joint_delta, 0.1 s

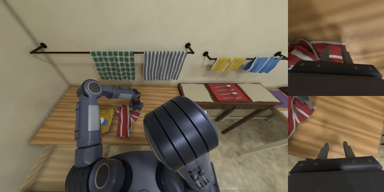R joints -77 47 -58 143 -45 -10 55, 352 -107 961, 47 0 -88, 30 -94 16, 44. L joints 1 65 22 84 -54 52 32, 521 65 850, -1 0 -100, -33 -94 0, 35. Torso joints 585. Base. Head 0 49. Camera 51 0 1596, 66 0 -75, 0 -100 0

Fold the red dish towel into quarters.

R500500501500501501501501 L500501499500499499501500 E499500
